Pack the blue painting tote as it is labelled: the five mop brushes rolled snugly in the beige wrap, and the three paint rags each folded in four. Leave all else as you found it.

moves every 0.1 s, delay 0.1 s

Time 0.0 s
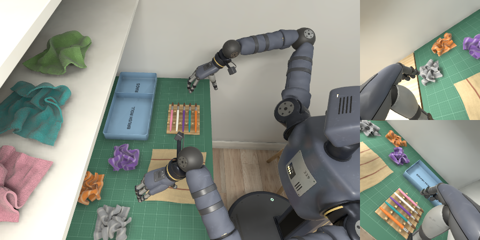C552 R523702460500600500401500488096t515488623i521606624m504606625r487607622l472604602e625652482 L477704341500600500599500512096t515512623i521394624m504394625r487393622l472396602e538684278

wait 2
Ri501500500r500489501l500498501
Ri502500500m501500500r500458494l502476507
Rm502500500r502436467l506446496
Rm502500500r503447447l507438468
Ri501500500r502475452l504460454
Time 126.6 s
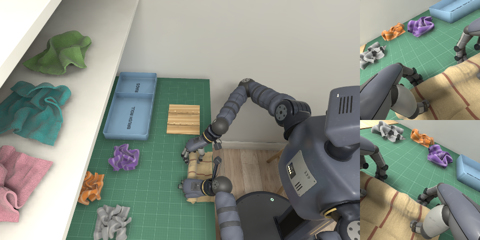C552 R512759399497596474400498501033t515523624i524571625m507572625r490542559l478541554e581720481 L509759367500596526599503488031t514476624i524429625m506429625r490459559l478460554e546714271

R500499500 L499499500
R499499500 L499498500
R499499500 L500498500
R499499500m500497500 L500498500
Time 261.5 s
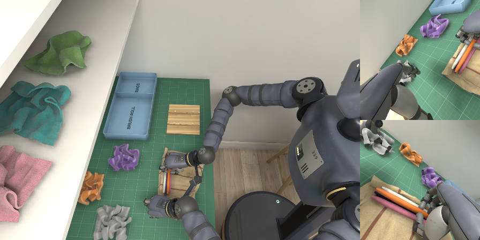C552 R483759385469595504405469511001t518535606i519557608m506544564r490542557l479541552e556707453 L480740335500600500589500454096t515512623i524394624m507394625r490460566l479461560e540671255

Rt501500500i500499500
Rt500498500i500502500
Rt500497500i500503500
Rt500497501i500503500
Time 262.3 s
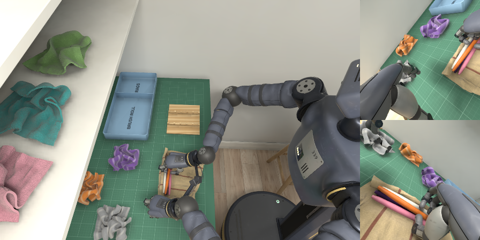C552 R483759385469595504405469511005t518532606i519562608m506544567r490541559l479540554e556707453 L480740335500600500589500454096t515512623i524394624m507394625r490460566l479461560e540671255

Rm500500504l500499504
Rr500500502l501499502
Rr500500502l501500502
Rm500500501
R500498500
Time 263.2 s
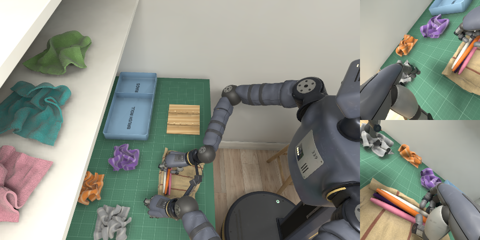C552 R483757385469595504405469511005t518532606i518562608m506543574r490541566l479539559e556706453 L480740335500600500589500454096t515512623i524394624m507394625r490460566l479461560e540671255

R500491502
R500492504 L500500501t500497501i500504502m500501500l500500499
R499493506500498498500 L500500504500499500500t500494502i500505502m500503500r500499498l501499498
R499494508500497497500 L500501506500497500500t500495501i500504501m500505500r500499500l501500500
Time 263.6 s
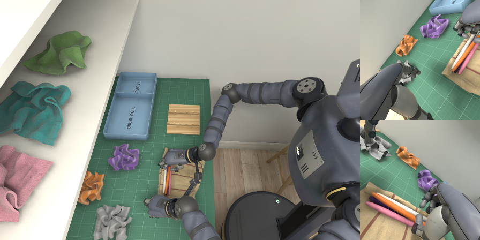C552 R483753386470595504405470511005t518532606i518562608m506543574r490541566l479539559e555704454 L480740335500600500589500454096t515511623i524396625m507394625r490460566l478461560e540671255

R499495510500497497500 L500501507t500499500m499500500
R498496511500497496500 L500501507500498501500t499495501i500504500m500502500r500500499l500500499
R498495511500497496500 L499500507500497500500t499498500i500502500m500503500r500500501l500500501
R498495511500497497500 L499501506500497500500t500495500i500504500l500500501
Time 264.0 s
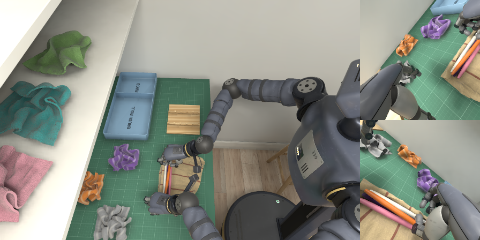C552 R483751390475597502403475506005t518532606i518562608m506543574r490541566l479539559e556700459 L480740338500600500590500457092t515506625i524401626m506397625r490460565l479461559e539672257

R499495510500497497500 L500501506500498500500m500505500r500500501l500500501
R499496511500497496500 L500501506500498500500t500496500i500504500m500505500
R498496511500497496500 L500501506500497500500t500497500i500503500m500505500
R498496511500497496500 L500501506500497500500t500495500i500504500m500505500
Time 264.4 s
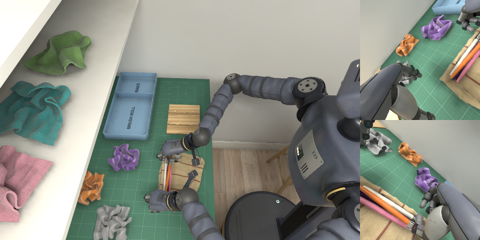C552 R482750395480598501402480502005t518532606i518562608m506543574r490541566l479539559e558697463 L479741341500600500592500461082t515502624i524405626m506403625r490460566l479461560e537673260

R498495510500497497500e501488508 L500501507500498500500i500504500m500505500
R499495510500497497500 L499501506500498500500t500495500i500504500m500505500
R499496511500497496500 L499500506500497500500t500496500i500504500m500505500
R499496511500497496500 L500500507500497500500t500495500i500504500m500505500
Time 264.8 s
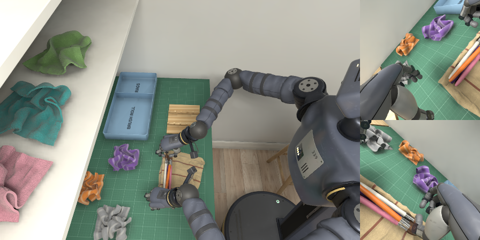C552 R482748399485599501401485497005t518532606i518562608m506543574r490541566l479539559e559692466 L479741343500600500593500464072t515496624i524410626m506409625r490460566l479461560e536674263

R498495511500497497500 L500501507500498500500t500496500i500504500m500505500
R498495511500497497500 L500501506500498500500t500496500i500504500m500505500
R498495511500497496500 L500500506500497500500t500496500i500504500m500505500
R498495510500497496500 L500500506t500496500i500504500m500505500
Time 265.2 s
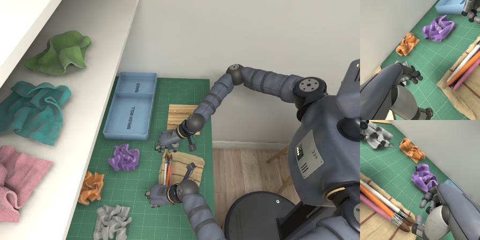C552 R481746404490600500401490493005t518532606i518562608m506543574r490541566l479539559e560689469 L479742346500600500595500468061t515492624i524415626m506415625r490460566l479461560e535675266

R498495510500497497500 L499501506500498501500t500496500i500504500m500504500
R499496511500497497500 L499501506500497501500t500496500i500505500m500505500
R499496511501497497500 L500501506500497500500t500496500i500505500m500504500
R498496511501497496500 L500501507500498500500t500496500i500505500m500505500
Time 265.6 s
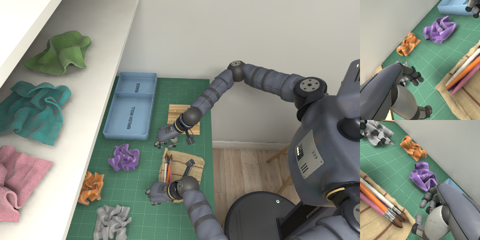C552 R481744409495600500401495488005t518532606i518562608m506543574r490541566l479539559e561686472 L479742349500600500596500472051t515487624i523420626m506421625r490460566l479461560e534676268

R498496510500497496500 L500501506500498500500t500496500i500505500m500504500e496499509
R499496508500497497500 L500501505500498500500t500496500
R500497504500499499500 Lt500498500i500502500
Lt500495499i500503499m500503499r500500497l500500498
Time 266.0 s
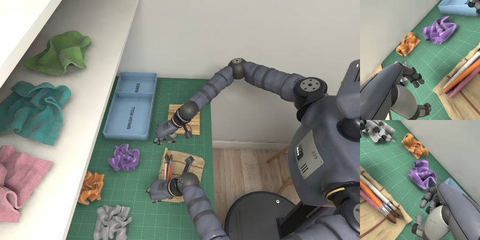C552 R480742413500600500401500484005t518532606i518562608m506543574r490541566l479539559e562684473 L479742352500600500597500474042t515482624i523425626m506425625r490460566l479461560e532675271

Lt500499500i500501500m500501500r500500499l501500500
Lm500499500r500500501
Rt500499502i500501502m500500501 Li500499500m500499500r500500502
Rt500492510i499510511m499501510 Lm500499500r500500501
Rt500479517i499525517m498514535
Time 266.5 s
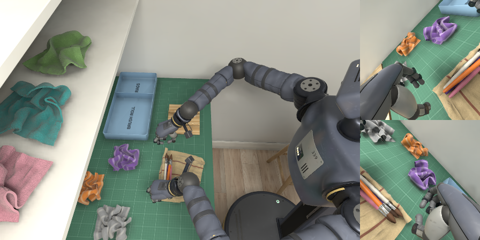C552 R480742413500600500401500484006t518532606i518562608m506543574r490541566l479539559e562683473 L479742351500600500597500474040t515481624i523426625m506426625r490460566l479461560e532676271

Rt501465516i502536514m497543548
Rt499467509i506532505m499557539
Rt498475501m500544518
R500500500t497488498i505507498m503525502
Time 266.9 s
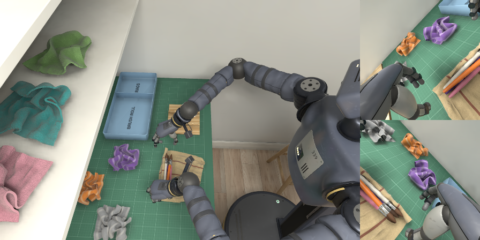C552 R480742413500600500401500484073t518500625i519599626m504578623r490541566l479539559e562683473 L479742351500600500597500474040t515481624i523426625m506426625r490460566l479461560e532676271

Rm502512499
hold
hold
Rm500501500
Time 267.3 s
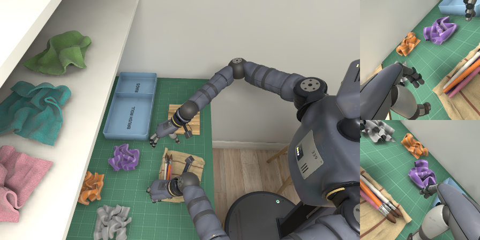C552 R480742413500600500401500484096t515488623i524605624m506605625r490541566l479539559e562683473 L479742351500600500597500474040t515481624i523426625m506426625r490460566l479461560e532676271

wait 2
R500501500t500502501i500497502m500498501 L500501500500499500500
R500502500500501500500t500507502i500492502m500495501r500500498l500500499 L500503501t500498500
R500503500t500504501i500496501m500495500r500499500l500500501 L499504502500499500500t500499500
R500502500500501500500t500503501i500496501m500498500l499500500 L499504502500499499500
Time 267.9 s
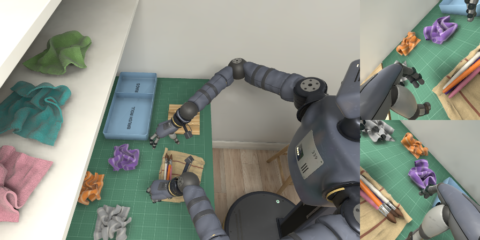C552 R480743413500600500401500485095t515492624i524600626m506603626r490541565l479539559e562684473 L479743352500600500597500475039t515480624i523426625m506426625r490460566l479461560e532676272

R500502500500502500500t500506501i500495500m500497500r500500499l500500499 L500504501500498499500
R501502500t500504500i500495500m500495500r500501500l501500500 L500504501m500501500
R501502501500501500500m500496500l501500500 L500503502500499500500
R500502501500501500500t500501499i500497500m500496500r500500501 L500503502500499500500
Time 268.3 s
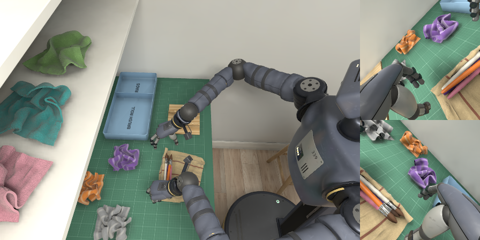C552 R480744413500600500401500487084t515497625i524595626m506598626r490540565l479539559e562684473 L478745352501600500597499477039t515480624i523426625m506426625r490460566l479461560e532677273

R500503500500502500500t500503500i500498500m500495500 L499504501500498500500
R500503500t500504500i500496500 L499504501t500499500
R500503500500501500500t500504500i500497500m500495500 L500503501500499500500t499500500
R500502500500501500500t500504500i500496500m500495500 L500503501500499500500
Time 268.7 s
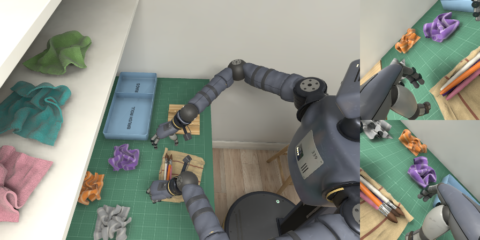C552 R480745413500600500401500489077t515500625i524592626m506593625r490540566l479539559e561685472 L478746353501600500598499480038t515480624i523426625m506427625r490460566l479461560e532678274

R501502500500502500500t500504500i500496500m500495500 L500504502500498500500
R501502501t500504500i500496500m500495500 L500504502t500499500
R500503500500501500500t500504500i500496500m500495500 L499504502500499500500t501500500i500501500
R500502500500501500500t500504500i500496500m500495500 L499504501500499500500
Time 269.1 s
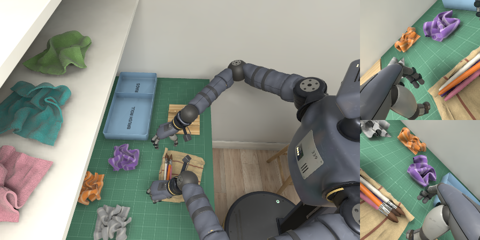C552 R480746413500600500400500491067t515505625i524587626m506587626r490540566l479539559e562686472 L478748354501600500598499482038t515480624i523426625m506427625r490460566l479461560e532679276

R500502500500502500500t500504500i500496500m500495500 L500503501500499500500
R500502500t500504500i500496500m500495500e499498500 L500503501500498500500t500499500i500499500
R500503500500501500500t500504500i500496500m500495500 L500503501i500500501
R500502500500501500500t500504500i500495500m500495500 L499504502500499500500
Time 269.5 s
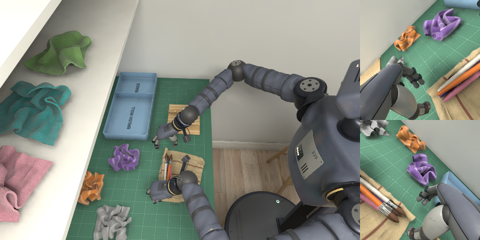C552 R480747413500600500400500493057t515509625i524582626m506581626r490540566l479539559e561686472 L478750354501600500599499484038t515479624i523427625m506427625r490460566l479461560e531681277

R501503500500501500500t500504500i500495500m500496500 L499504502500499500500i500501500
R500502500500502500500t500508500i500495500m500495500 L500504501500498500500m500501500
R500502500t500504500i500495500 L500503501
R500502500500501500500t500504500i500494500m500495500 L500503501500499500500
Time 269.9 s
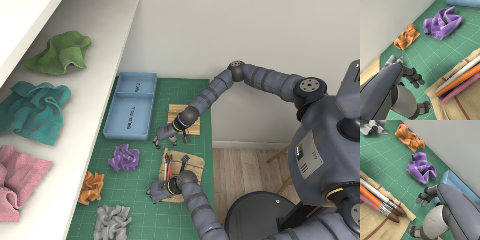C552 R480748413500600500400500495045t515516625i524576626m506576626r490540566l479539559e561686472 L478751355501600500599499486036t515479624i523427625m506427625r490460566l479461560e531682278

R501503500500501500500t500504500m500496500 L500504501500499499500
R501503500500502500500t500504500i500495500m500495500 L500504501500498499500
R500504500t500505500 L499504501
R500506500t500505500 L499505501
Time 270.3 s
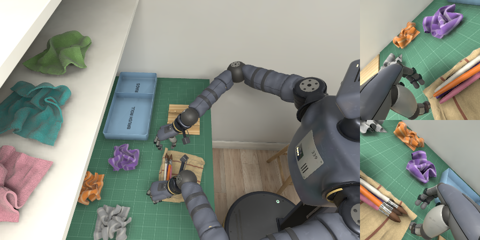C552 R481750413500600500400500498035t515520625i524570626m506570626r490540566l479539559e561687471 L477753355502600500599498488036t515479624i523427625m506428625r490460566l479461560e531683279

R500508500t500503499i500498499m500498499 L500507501e499501504
R500510500t500507499i500496499m500496499r500500498l500500498 L501509500
R500511500t500502500i500499500m500499500r499500500l500500501 L500509500
R501511500t500505499i500498500m500498500r500500499l500500499 L500509500
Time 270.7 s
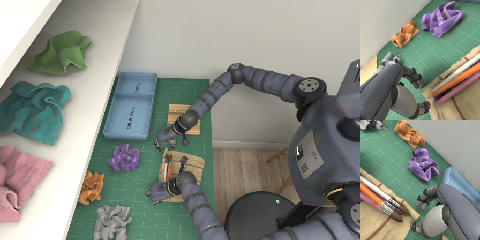C552 R481754413500600500400500498026t516526624i524567625m506567625r490540565l479539559e561689471 L477756356502600500599498488036t515479624i523427625m506428625r490460566l479461560e531684280

R500508500t499499500i500502500m501502500r500500501l500500501 L500506500
R500505500r500500501 L500504500
R500503500 L500503500
R501503500 L500503500
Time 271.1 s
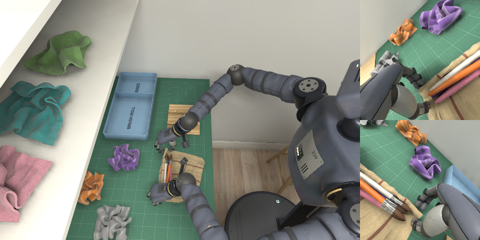C552 R480757413500600500400500498027t515526624i524568625m507568625r490540566l479539559e561690470 L477759356502600500599498488036t515479624i523427625m506428625r490460566l479461560e531685281

hold
R500500500
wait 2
Lt500498500i500501500m500501500
L499500500t500494499i500503500m500503500r500500498l500500498
L498500500t500499500i501500500m500500501r500500499l499500500
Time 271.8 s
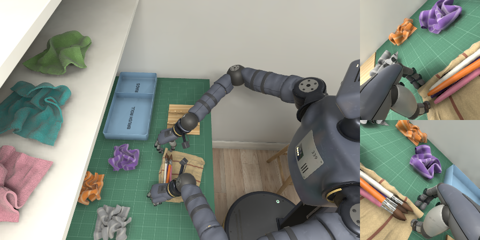C552 R481757413500600500400500498028t515526624i524568625m507568625r490540566l479539559e561691470 L477760356502600500599498488035t515478624i523428625m506428625r490460566l479461560e532686281

L497500500t500496499i500502499m500502499l500500499
Lt499499500i500503500m500503500r500500501l500500501
L498500500t500499500i500501500m500502499
L498500501t500495499i500502500m500503499r500500499l500500499
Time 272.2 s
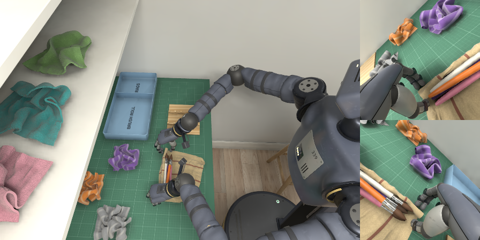C552 R481757413500600500400500498028t515526624i524568625m507568625r490540566l479539559e561691470 L476760356502600500599498488028t515474624i524431625m506431625r490460566l479461559e531686282

L498500501t500497500i500504500m500504500r500500501l501500500
L498500500
L498500500t500499501m500503501r500500501l500500501
Lt500498500i500504500m500503500
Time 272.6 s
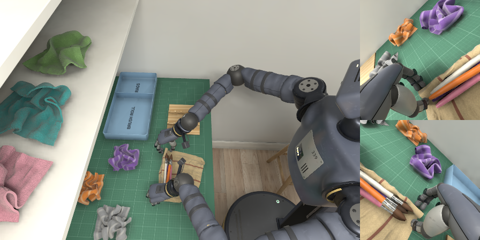C552 R481757413500600500400500498028t515526624i524568625m507568625r490540566l479539559e561691470 L475760356502600500599498488022t515471624i524434625m506435625r490460566l479461559e531686282

Lt500500501i500501500m500500501
Lt500497499i500502499m500502499r500500499l500500499
Lt500492498i499503499m500504499r500500497l501500497
Lt501489497i499505499m500506498
Lr500500497
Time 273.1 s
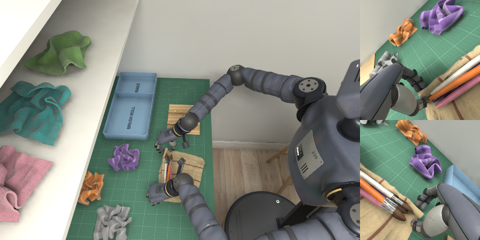C552 R481757413500600500400500498028t515526624i524568625m507568625r490540566l479539559e561691470 L475760356502600500599498488013t515466623i523438624m506439624r490460565l479461558e531686282

Lm500503499r500500497l501499497
Lt500497500i500502500
Lt500498500i500502500m500502500r500500497
Rt500501500i500501500 Lt499500500m500501500r500500497l500500498
Rt501505500i500499500m499498500r500500498l500500499 L499499500l500500498
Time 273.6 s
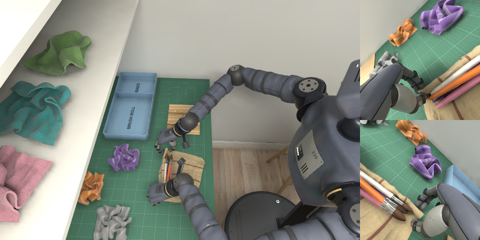C552 R481757413500600500400500498028t515526624i524568625m507568625r490540566l479539559e561691470 L475760356502600500599498488003t516460622i523441624m506442623r490460561l479460555e531686282

R500499499t500504500i500497500m500496500r500500501l501500500 L498499500m500501500r500499497l500500498
Rr500500501l501500500 Ll500499499
Rt500503500i500497500m500496500r500500501l500500501 L499499500t500500501l500499499
R500499499i500497500m500497500 Lr499498500
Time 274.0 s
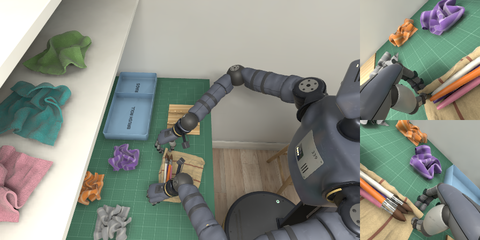C552 R481757413500600500400500498021t515530624i524566625m507565625r490540566l479539559e561691470 L474759356502600500599498488003t515461622i523442624m506443624r490459558l479460552e531686283

Rt500503500i500497500m500496500 L500498500
R499499499i500496500 L500498500l500500501
Rt500499500i500501500m500501500
Rt500503500i500499500m500499500r500500498l500500499 L500499500
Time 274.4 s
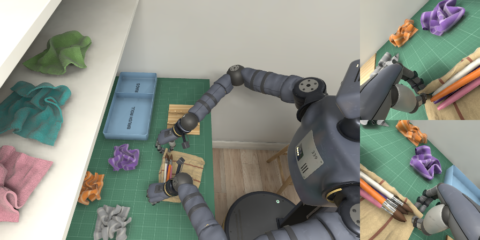C552 R480757413500600500400500498014t515532624i524563625m507561625r490540566l478539560e561691470 L474759356502600500599498488003t515461623i523442624m506443624r490458558l478459552e531686283

Rt500501500i500498500r500501500
Rt500502500i500499500r500500499 Lr500501501
Rt500504499i500498500m500497500r500501498l501500498
Rt500501500i500501500m499500500r500500501l501500500
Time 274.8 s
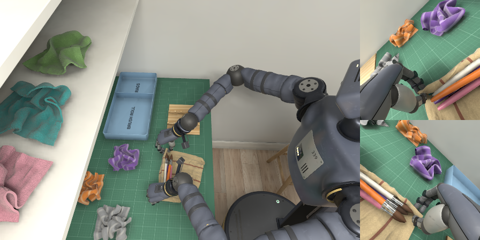C552 R480757413500600500400500498011t515534624i524561625m507560625r490540565l478539559e561691470 L474759356502600500599498488003t515461623i523442624m506443624r490458559l478459553e531686283

Rt500504499i500498499m500499499r500500499l501500499
Rt500502501i500496500m500496500r500500502l500500502
Ri500497501m500496501r500500501l500500501
Rt499502501i500498501
Rt500504500i500496500m500495500
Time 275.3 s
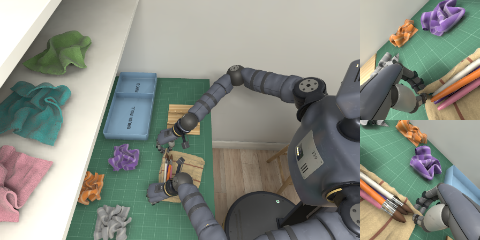C552 R480757413500600500400500498005t515537624i524558625m506556625r490540566l479539559e561691470 L474759356502600500599498488003t515461623i523442624m506443624r490459559l478459553e531686283

Rt500505500i500494500m500495500
Rt500505500m500494500
Rt500506500i500494500m500494500
Rt500507499i500494499m500493499
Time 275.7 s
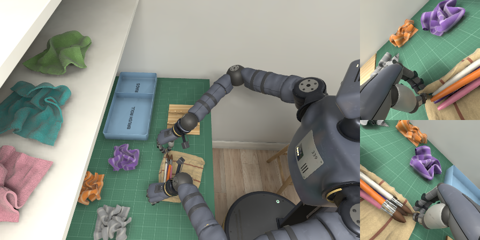C552 R480757413500600500400500498000t515539625i524553626m506553627r490540566l479539559e561691470 L474759356502600500599498488003t515461623i523442624m506443624r490459559l478459553e531686283

Rt500505499m500496498
Rt500510497i499496499m499493497r500500499l500500499
Rt500512496i498496498m499493496r500500497l500500497
hold
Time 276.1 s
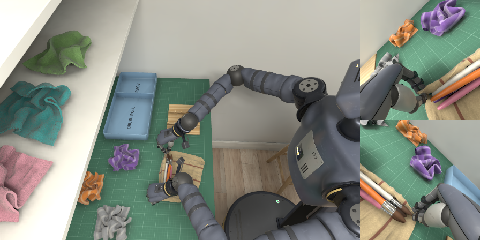C552 R480757413500600500400500498000t515539626i525551626m507552627r490540566l479539559e561691470 L474759356502600500599498488003t515461623i523442624m506443624r490459559l478459553e531686283

Rr500500497
Rr500500497l501501498
Rl501501498
Rr500501497
R500499500500500501500l500501498 L501498500500500501500
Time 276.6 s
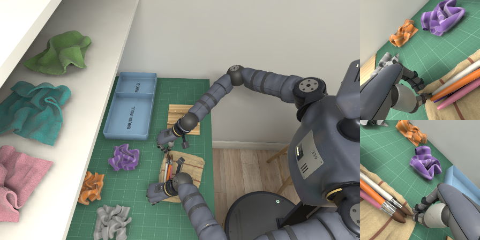C552 R480757413500600500400500498000t515538626i523549625m507552627r490540561l479540555e561691470 L474759356502600500599498488003t515461623i523442624m506443624r490459559l478459553e531686283

R501498500500500503500 L502496500500500503500
R501497500500500504500 L502495499500500504500
R501497500500500503500 L502494499500500504500
R500497501500500503500 L502494499500500504500
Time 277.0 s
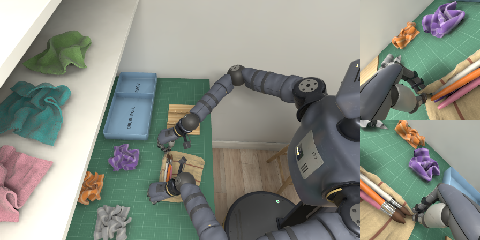C552 R480756413496600500400496498000t515538626i523549625m507552627r490541559l479541554e562691470 L475757356498600500599502488003t515461623i523442624m506443624r490459559l478459553e531685282

R500497501500500504500 L502495499501500504500
R501497500500500504500 L503495499501500504500e500497496
R501497500500500503500 L503494500500500504500
R500498500500500502500 L502495500500500503500
